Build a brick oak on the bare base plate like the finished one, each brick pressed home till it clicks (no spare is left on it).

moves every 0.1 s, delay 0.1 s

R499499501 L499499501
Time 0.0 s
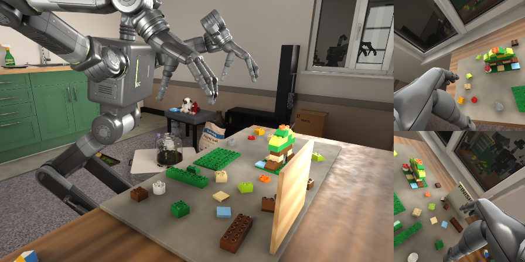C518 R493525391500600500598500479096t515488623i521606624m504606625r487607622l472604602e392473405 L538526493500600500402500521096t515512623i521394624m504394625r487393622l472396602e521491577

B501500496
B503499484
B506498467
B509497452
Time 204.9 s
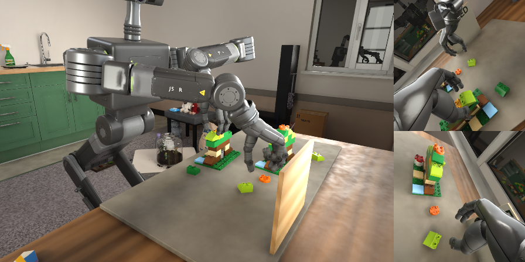C518 R541570397500600500598499518042t514518624i524575625m506575625r490540566l478539559e440512394 L513561442500600500430500572041t514481624i524426625m507425626r490460566l478461560e545501522

L500508501
hold
hold
L499499501
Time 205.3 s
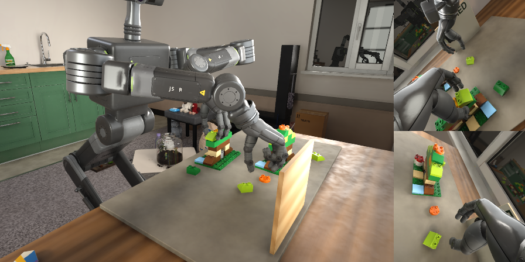C518 R541570397500600500598499518042t514518624i524575625m506575625r490540566l478539559e440512394 L513563442500600500430500572041t514481624i524426625m507425626r490460566l478461560e545502521

Lt501495500i500504500m500506500
hold
Lt500495500i500504500m500506500
Lt500496500i500504500m500506500
Lt500496500i500504500m500506500
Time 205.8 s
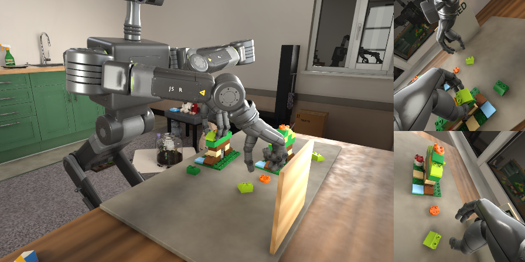C518 R541570397500600500598500518042t514518624i524575625m506575625r490540566l478539559e440512394 L513563442500600500430500572030t515476625i524430625m507432626r490460566l478461560e545502521

Lt500501500i500504500m500501499
Lt500498499i500499500m500502499
Lt501485496i499505499m499507497r500500498l501499499
Lt503472491i499510497m499513495r500500497l501500497
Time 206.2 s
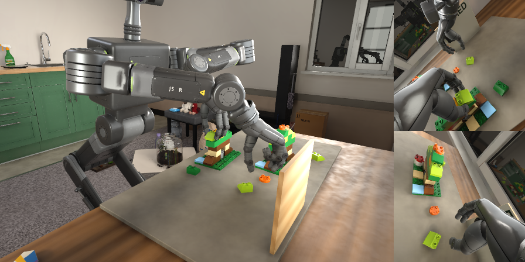C518 R541570397500600500598500518042t514518624i524575625m506575625r490540566l478539559e440512394 L513563442500600500430500572028t515476624i524432625m507433625r490460566l478461560e545502521

Lt503465487i498516495m499517493l501499497
Lt503467488i498516495m499518493r500500497
Lt503468488r500500497l501500498
Ll500500498
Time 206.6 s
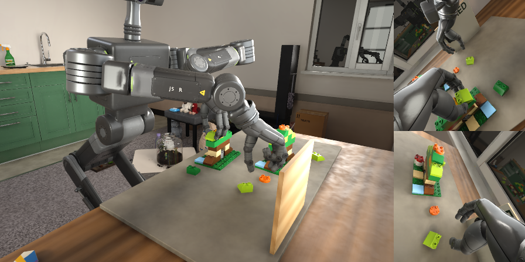C518 R541570397500600500598500518042t514518624i524575625m506575625r490540566l478539559e440512394 L513563442500600500430500572026t515474624i523432625m506434626r490460562l479460556e545502521

Lr500500497l500500498
hold
Lr500499497l500499498
L500498502500496500500
L500497502499492500500
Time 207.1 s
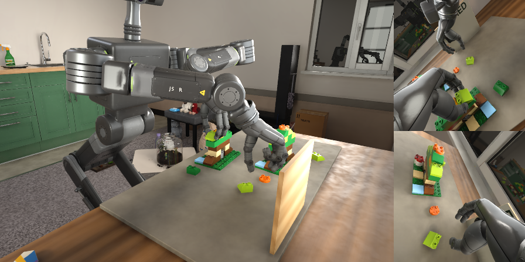C518 R541570397500600500598500518042t514518624i524575625m506575625r490540566l478539559e440512394 L513563442500600500429500570026t515474624i523432625m506434626r490459558l478459553e545502521

L500496502499490500500r500499498l500499498
L500496502499490500500
L500498503
L500500503t502468488r500499499
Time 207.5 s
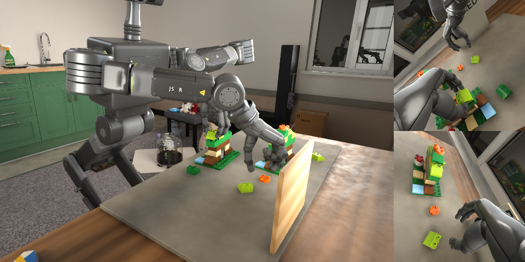C518 R541570397500600500598499518042t514518624i524575625m506575625r490540566l478539559e440512394 L513562443500600499421501561026t515474624i523432625m506434626r490458557l478458551e544502519

L500502503
R498499502 L500503502e500498500
R493502505 L500504501e499500498
R487505508 L500505501
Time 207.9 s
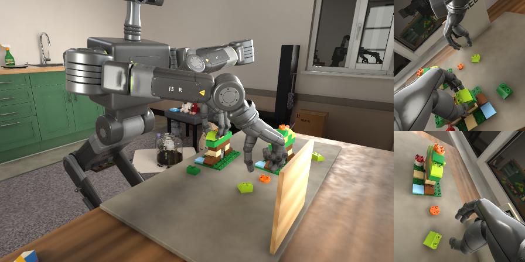C518 R540570398501600500598499518042t514518624i524575625m506575625r490540566l478539559e439512394 L513564443500600499421501561026t515474624i523433625m506434626r490458556l478458551e544502519

R481509511 L499506501
R479512511 L500508502
R484512508e488500495 L500510502
R493509504 L500510502
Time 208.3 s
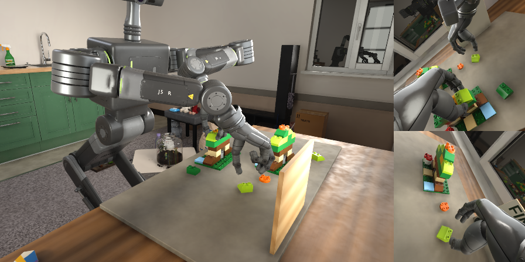C518 R533575401501600500598499518042t514518624i524575625m506575625r490540566l478539559e433512391 L513565443500600498421501561026t515474624i523433625m506434625r490458556l478458551e544503519

R499505502
R500504501500500501500 Lt504467488r499499500
hold
hold
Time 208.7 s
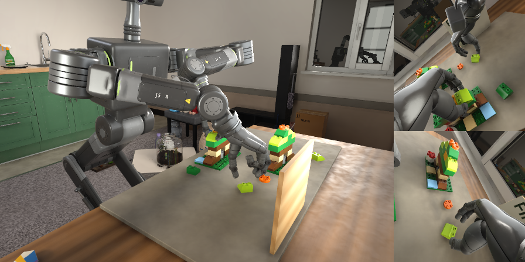C518 R532577402500600500598500518042t514518624i524575625m506575625r490540566l478539559e433512391 L513565443500600498421501561025t515474624i523433625m506434625r490457556l478458551e544503519

hold
R500503500
R501509500
R501515500
R500517500
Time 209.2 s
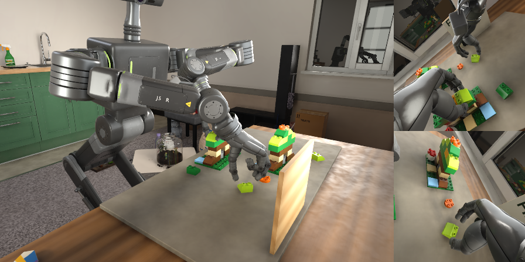C518 R533580402500600500598500518042t514518624i524575625m506575625r490540566l478539559e434514391 L513565443500600498421501561025t515474624i523433625m506434625r490457556l478458551e544503519

R499515500
R500509501
R500503501
hold
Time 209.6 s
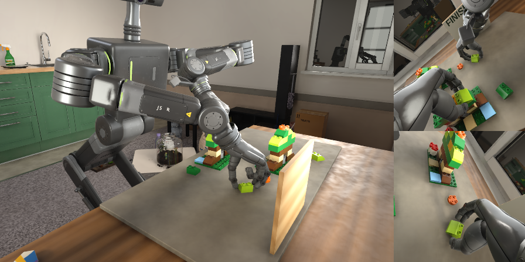C518 R533585402500600500598500518042t514518624i524575625m506575625r490540566l478539559e434517391 L513565443500600498421501561025t515474624i523433625m506434625r490457556l478458551e544503519

hold
Rt501503500i500498500m500498500
Rt501505500i500496500m500496500
R500500501m500496500
Rt500504500i500496500m500496500
Rt500504500i500496500m500496500
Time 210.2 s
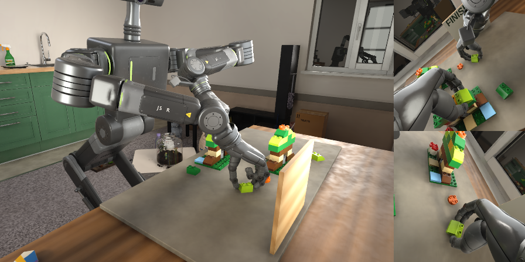C518 R532585402500600500598500518033t515522624i524571625m506571625r490540566l478539559e434517391 L513565443500600498421501561025t515474624i523433625m506434625r490457556l478458551e544503519

Rm500496500
Rt500501500i500496500m500495500
Rt500505499i500499500m500498499
R500499500t501518495i499493498m500493497r500500498l501500498
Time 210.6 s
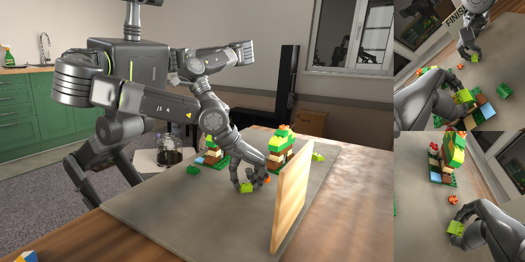C518 R532585402500600500598500518029t515523625i524568625m506567625r490540566l478539559e434517391 L513565443500600498421501561025t515474624i523433625m506434625r490457556l478458551e544503519

Rt503531489i498488496m500488494r500500497
Rt503533488i498485496m500485494l501500497
Rt503532488i498484495m499484494r500500497
Rr500500497l500500498
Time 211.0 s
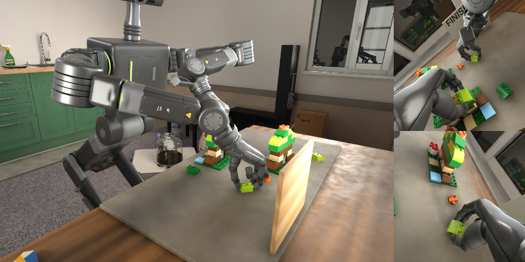C518 R532585402500600500598500518025t515527624i524568625m506567625r490540563l479539556e434517391 L513565443500600498421501561025t515474624i523433625m506434625r490457556l478458551e544503519

Rr500500497l500500498
Rr500500497l500501498
hold
Rr500501497l500501498
hold
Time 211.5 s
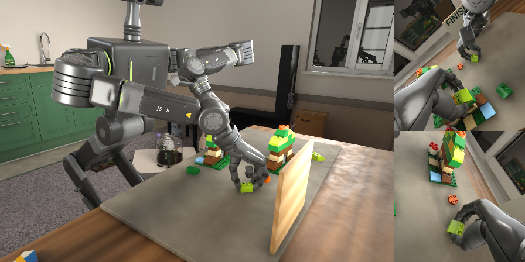C518 R532585402500600500598500518025t515527624i523568625m505567625r491540559l479540553e434517391 L513565443500600498421501561025t515474624i523433625m506434625r490457556l478458551e544503519

hold
R500500500r499501499l500501498
hold
hold
Rr500501499
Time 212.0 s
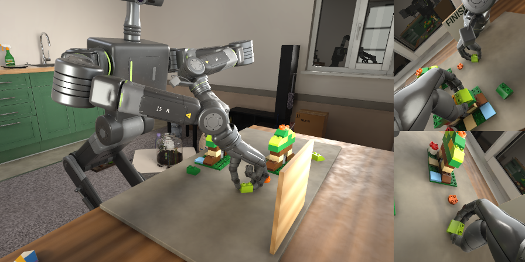C518 R532585401500600500598500518025t515527624i523567625m505567625r490541557l478541551e434517391 L513565443500600498421501561025t515474624i523433625m506434625r490457556l478458551e544503519

hold
L499506502t501483495i499508498m500509497
L499501501t500499500i500501500m500501500
L499499501t500501500i500499500m500499500
L499498501t500501500i500498500m500499500
L499494501t500501500i500498500m500498500
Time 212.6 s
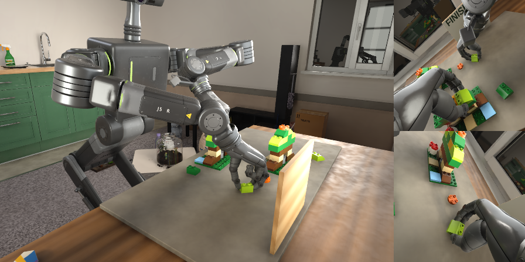C518 R533585401500600500598500518025t515527624i523567625m505567625r490542556l478541551e434517391 L513564443500600499421501561029t515476624i523431625m506433626r490457556l478458551e544503519

L499487501t500502500i500497500m500498500
L507480502500501500500t500506500i500494500m500492500r500502503l500501501
L520477504500503500500t500505500m500494500r500503504l501502505
R500496502 L535477505500505500500t500503500i501498500r500502507l500501504e511488530
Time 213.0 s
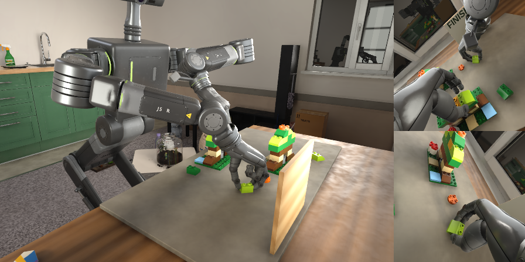C518 R532585401500600500598500518025t515527624i523567625m505567625r490542556l478541551e434517391 L515559443500600499422501562038t515480624i523426625m506427626r490458558l478459552e545500522

R500489503 L546479506500507500500l500501503e512492535
R500481512500503500500 L553481506500508500500r500500504l500500502e511495536
R500476526500506500500 L554485506500509500500
R500472539500510500500 L555486505500509500500r500500502l501500502
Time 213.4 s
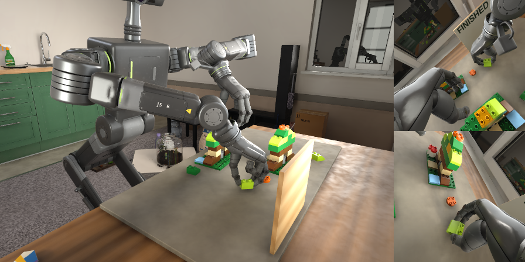C518 R532581404500600500599500515025t515527624i523567625m505567625r490542556l478541551e433512391 L533551445500600500428500570041t515482624i524426625m506425626r490460564l478460556e550497536

R501469547500514500500 L555489504500509500500
R501469550500517500500e514468509 L555493503500510500500l501500502
R500469551500519500500e520471513 L556497502499510499500r500500501
R497470551500520500500 L556501504499510499500
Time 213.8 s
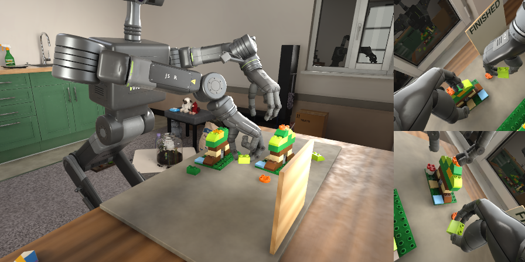C518 R533569422500600500600500496025t515527624i523567625m505567625r490542556l478541551e438500394 L556548446499600500438499579041t515482624i524426625m506425626r490460566l479460558e552500545

R494470552500520500500 L556504506500510499500
R490473552500520500500 L554508507500510500500l500501501
R488474553501519500500e528476525 L554511508500510499500
R487481552501518500500t502531488r500501500 L552517509500510499500
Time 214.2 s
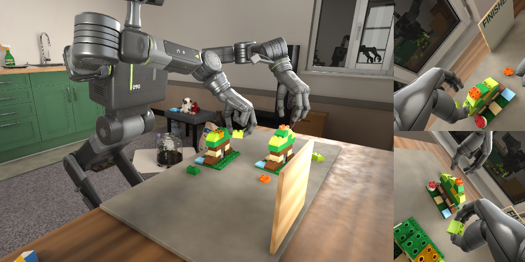C518 R531558443500600499595499469025t515527624i523567625m505567625r490542556l478541551e448491402 L579550448499600500449500586041t515482624i524426625m506425626r490460566l479461559e553506546

R488491549500516500500 L548523510500510499500
R489505540500513501500 L542531509500509499500
R492515528501510500500 L535540507500508499500
R495519514501507500500 L524542505500507499500e497523483
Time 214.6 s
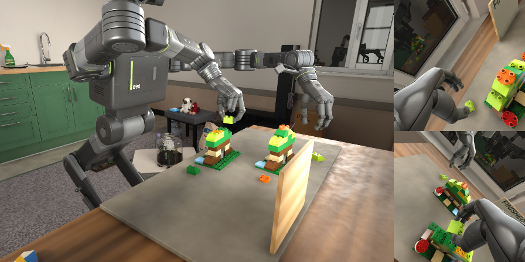C518 R526556461500600499587500450025t515527624i523567625m505567625r490543556l478541551e460489412 L598561451499600500461500592041t515482624i524426625m506425626r490460566l478461560e552515541

R497516505 L513538502500506499500
R498509501500502500500 L506527501
R498504500 L501517501500502499500
L499508501
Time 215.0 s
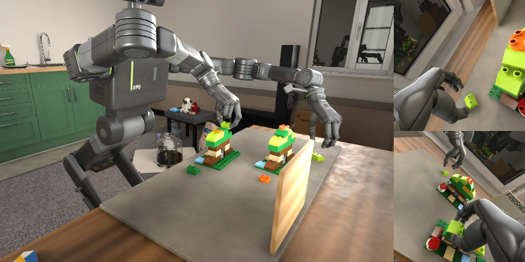C518 R526562463500600500584500445025t515527624i523567625m505567625r490543556l478541551e462492413 L604575452500600500467500595041t515482624i524426625m506425626r490460566l478461560e551521538

R499500500 L498504500
hold
hold
hold
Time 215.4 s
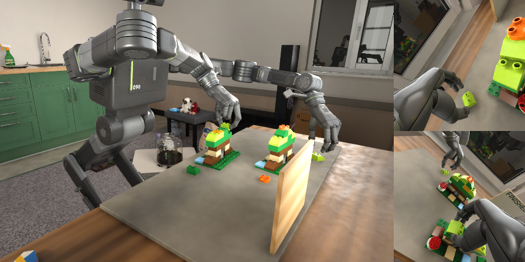C518 R526562464500600500584500445025t515527624i523567625m505567625r490543556l478541551e462492414 L604577452500600500468500595041t515482624i524426625m506425626r490460566l478461560e551522537

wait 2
L498498500
R498499499
hold
L498498500
hold
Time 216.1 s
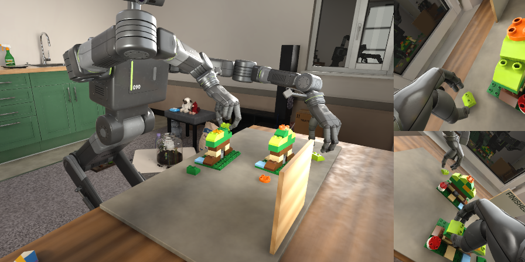C518 R526562463500600500584500445025t515527624i523567625m505567625r490543556l478541551e462492413 L604577452500600500468500595041t515482624i524426625m506425626r490460566l478461560e551522538

hold
R498499499 L498503500
R497500498500499500500e497498497 L498508499
R497501497e497499497 L498514499
R498501498500499500500e498499498 L498516500
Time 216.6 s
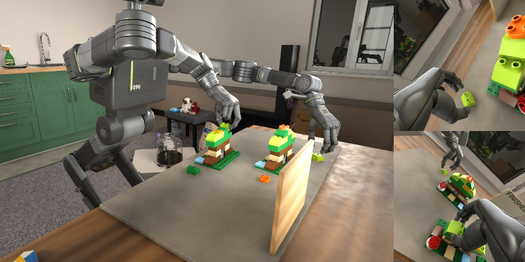C518 R525562463500600500584500446025t515527624i523567625m505567625r490543556l478541551e461491413 L604579452500600500468500595041t515482624i524426625m506425626r490460566l478461560e551524537

R498502499 L498514501
R499503500 L498509501t500497500i500502500m500504499
R499504500 L499503500t500495500i500504500m500506499
R499505499 Lt500495500i500504500m500505500
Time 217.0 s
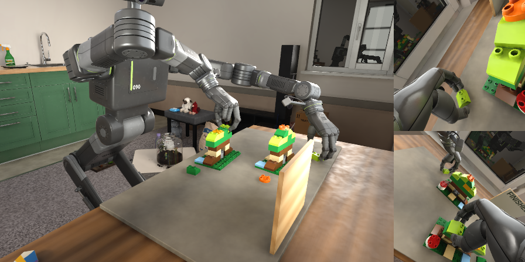C518 R525564463500600500585500447025t515527624i523567625m505567625r490543556l478541551e461492413 L603585452500600500468500595038t515480624i524427625m506427625r490460566l478461560e550526536

R498506499 Lt500496500i500504500m500504500
R498508499 Lt500496500i500504500m500504500
R498510499 Lt500496500i500504500m500505500
R498510499 Lt500501500i500504500m501500500
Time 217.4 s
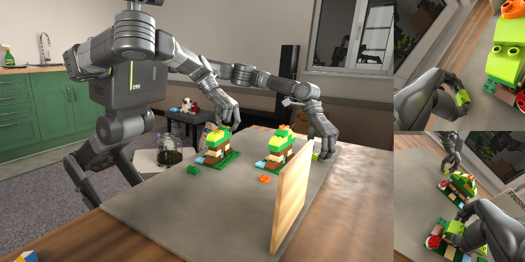C518 R525565463501600500585499447025t515527624i523567625m505567625r490543556l478541551e462493413 L603585452500600500468500595030t515476625i524431625m506432625r490460566l478461560e550526536

Lt501488497i499504499m500505498r500500499l501499499
Rt504532488m500485494 Lt502475492i498510497m500510495r500500497l501500497
Lt504465487i498514495m499515493
Li498515495r500500497l501500497
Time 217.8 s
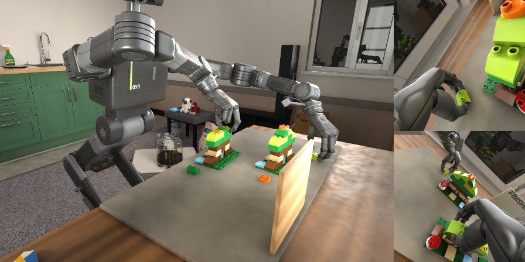C518 R525565463501600500585499447025t515527624i523567625m505567625r490543556l478541551e462493412 L603585452500600500468500595026t515474624i523433625m506433625r490460564l479461558e550526536

Li498516495m499516494r500500497l501499497
hold
Lr500500497l500500498
L500499499r500499497l500500498
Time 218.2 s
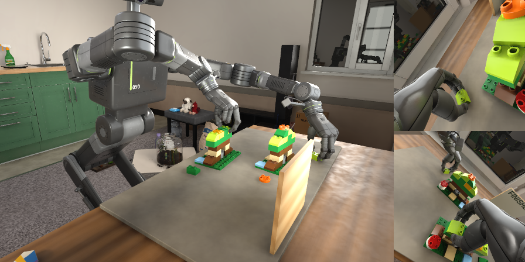C518 R525565462501600500585499447025t515527624i523567625m506567624r490543556l478541551e462493412 L603585452500600500468500595026t515474624i523433625m506433625r490460561l479460555e550526536

hold
Lr500499497l500499498
hold
hold
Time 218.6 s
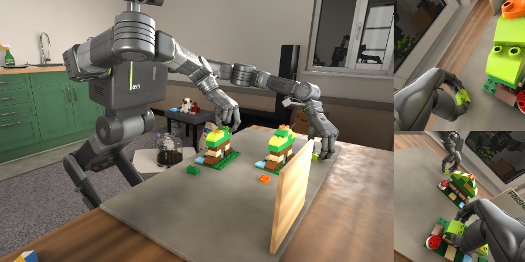C518 R525565462501600500585499447025t515527624i523567625m506567624r490543556l478541551e462493412 L603585452500600500468500595026t515474624i523433625m506433625r490459557l479460552e550526535

R498504499t502517495i499492498m500492497 Lr500499499l500499499
R498499500t501500500i500499500m500499500
R498498500t500499500i500501500m500501500
R498496500t500499500i500502500m500501500 L499498500r500499499
R498490500t500499500i500502500m500502500 L498491501
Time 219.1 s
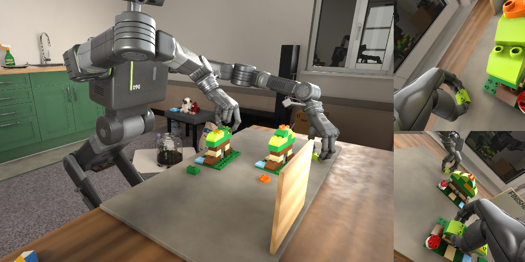C518 R525565462500600500585500447029t515524624i523569625m506568625r490543556l478541551e462493412 L604585452500600500468500595026t515474624i523433625m506434625r490458557l478459551e550526536

R498482497t500498500i500502500m500502500 L497481501
R498476485t500493500i500505500m500506500r500499502l500499503 L492467504500499500500
R498474471t500494500m500505500r500498506e477486484 L484459508500497500500
R498477456t500497500r500499505l501498506e469489477 L473456512500494500500e508472536
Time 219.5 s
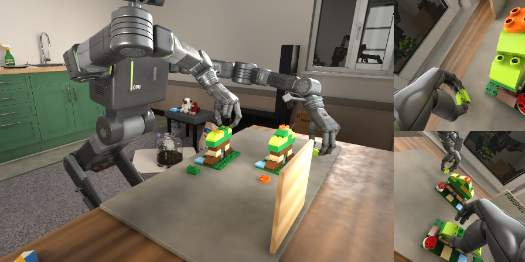C518 R525558459500600500585500447037t515520624i523573625m506573625r490542557l478541552e456488409 L602576453500600500467500594026t515474624i523433625m506434625r490458556l478459551e552521542

R497482448r500499503l500499504e465495474 L464459515500491500500e506471540
R497487442r500500502l500500502e463502474 L457465517500488500500e503473539
R496490441r500500502l500500502e464505476 L452470517500486501500
R495492442r500500502e465505479 L448476513500486501500t502468488
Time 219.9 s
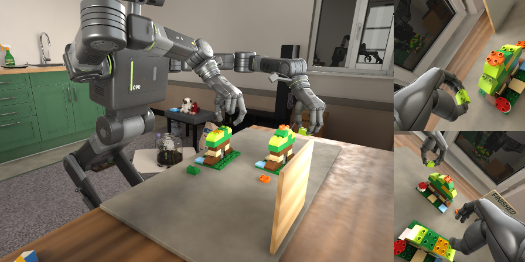C518 R524551438500600500585500447041t515519624i523574625m506575625r490541562l478540556e441488399 L588561459501600500455501589026t515474624i523433625m506434625r490458556l478459551e554509558

R493496442r500500502e467507482 L445480508500485501500
R488503445r500500502l500500502e467511483 L444487500501484501500
R482512448e466514484 L443490494501484501500
R478525456r500499501l501500501 L442495490501485500500
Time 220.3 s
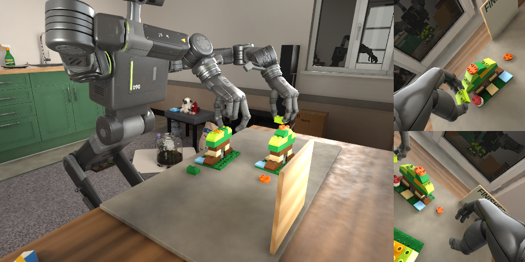C518 R521551415500600500585500447041t515519624i523574625m506575625r490541565l478539559e427492392 L566554462500600499437501577026t514474624i523433625m506433625r490458556l478459551e553504560

R479533465r500499501 L442494489500485500500
R484538479 L441496490500485501500
R492534490 L442496492500486501500
R497524498 L443498494500489500500
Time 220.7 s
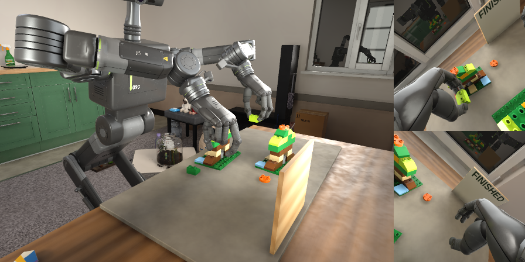C518 R513564402500600500585500447041t515519624i523574625m506575625r490540566l479539559e419500388 L543553458500600499422500563026t514474624i523433625m506433625r490458556l478459551e552500546

R499514500 L446500495500491500500e491492459
R499505501 L456504496e491495466
R499502501 L468509498
L482510500
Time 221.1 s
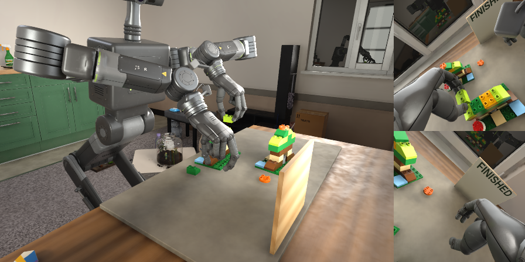C518 R513570402500600500585500447041t515519624i523574625m506575625r490540566l479539559e420502388 L523553456501600499416501555026t514474624i523433625m506433625r490458556l478459551e549499533

L492508501
L498505501
L499503501
hold
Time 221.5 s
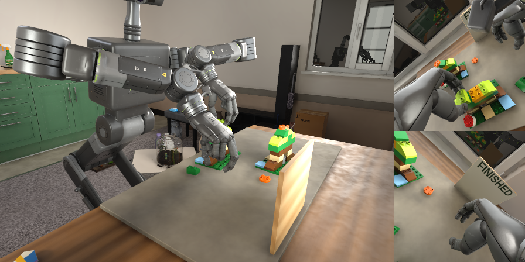C518 R513570402500600500585500447041t515519624i523574625m506575625r490540566l479539559e420502388 L520557456500600500416500555026t514474624i523433625m506433625r490458556l478459551e549500531

hold
R500499501
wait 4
R501499502 L500500502
hold
R500499502
